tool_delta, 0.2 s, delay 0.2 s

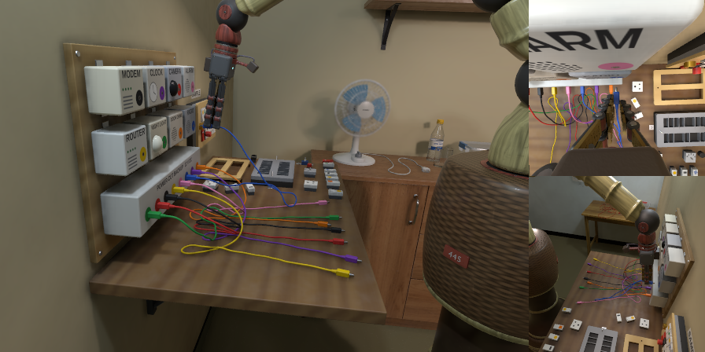R -136 162 984, -18 98 2, 10 0 99, 11. Base. Camera 405, 1 31 95, 100 -4 0

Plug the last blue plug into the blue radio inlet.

R524501505500500500489 B500500500
